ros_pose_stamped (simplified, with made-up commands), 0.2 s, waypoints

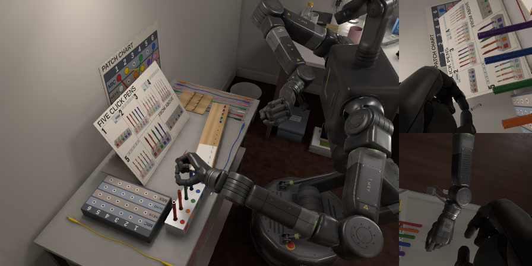R 343 187 1059, 86 36 -36, -29 93 23, 4, tips 17 33 106, 18 61 108, 6 43 74, -10 40 66, -21 39 60. L 594 374 972, 90 11 -43, -19 97 -15, 0, tips 18 -37 106, 19 -52 108, 6 -44 67, -10 -41 61, -21 -40 55. Base. Camera 441 916 1695, 10 -71 -70, -99 -14 0
right_pose: {position: {x: 0.3429, y: 0.1871, z: 1.0595}, orientation: {x: -0.060, y: 0.823, z: 0.177, w: 0.536}}
right_gripper: {position: 0.0040}
right_thumb: {thumb_x: 0.0175, thumb_y: 0.0332, thumb_z: 0.1065}
right_index: {index_x: 0.0182, index_y: 0.0613, index_z: 0.1078}
right_middle: {middle_x: 0.0063, middle_y: 0.0432, middle_z: 0.0741}
right_ring: {ring_x: -0.0098, ring_y: 0.0401, ring_z: 0.0665}
right_little: {little_x: -0.0213, little_y: 0.0392, little_z: 0.0597}
left_pose: {position: {x: 0.5942, y: 0.3743, z: 0.9724}, orientation: {x: -0.121, y: 0.836, z: -0.012, w: 0.536}}
left_gripper: {position: 0.0000}
left_thumb: {thumb_x: 0.0179, thumb_y: -0.0374, thumb_z: 0.1061}
left_index: {index_x: 0.0191, index_y: -0.0520, index_z: 0.1077}
left_middle: {middle_x: 0.0064, middle_y: -0.0435, middle_z: 0.0674}
left_ring: {ring_x: -0.0097, ring_y: -0.0407, ring_z: 0.0606}
left_little: {little_x: -0.0213, little_y: -0.0401, little_z: 0.0549}
base: {forward: 0.0000, left: 0.0000, turn_left: 0.000}

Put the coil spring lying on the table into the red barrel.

right_pose: {position: {x: 0.3430, y: 0.1871, z: 1.0593}, orientation: {x: -0.060, y: 0.823, z: 0.177, w: 0.536}}
right_thumb: {thumb_x: 0.0175, thumb_y: 0.0333, thumb_z: 0.1065}
right_index: {index_x: 0.0182, index_y: 0.0615, index_z: 0.1078}
right_middle: {middle_x: 0.0061, middle_y: 0.0439, middle_z: 0.0744}
right_ring: {ring_x: -0.0097, ring_y: 0.0395, ring_z: 0.0661}
right_little: {little_x: -0.0210, little_y: 0.0392, little_z: 0.0600}
left_pose: {position: {x: 0.5919, y: 0.4118, z: 0.9791}, orientation: {x: -0.053, y: 0.809, z: -0.003, w: 0.586}}
left_thumb: {thumb_x: 0.0179, thumb_y: -0.0387, thumb_z: 0.1048}
left_index: {index_x: 0.0193, index_y: -0.0493, index_z: 0.1062}
left_middle: {middle_x: 0.0063, middle_y: -0.0435, middle_z: 0.0673}
left_ring: {ring_x: -0.0099, ring_y: -0.0404, ring_z: 0.0606}
left_little: {little_x: -0.0209, little_y: -0.0401, little_z: 0.0548}
